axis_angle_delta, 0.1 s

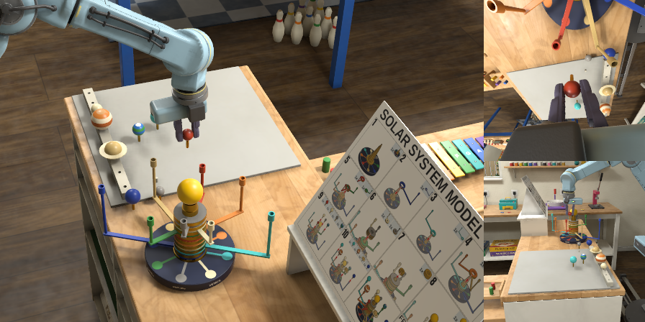R 628 -26 213, 5 0 -100, -100 -1 -5, 22. Base. Camera 239 -1226 1236, 29 70 -66, 94 -35 4

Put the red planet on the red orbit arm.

position: 1.2 -3.8 0.1; rotation: -0.03 -0.98 -0.18 0.4; gripper: 0.0
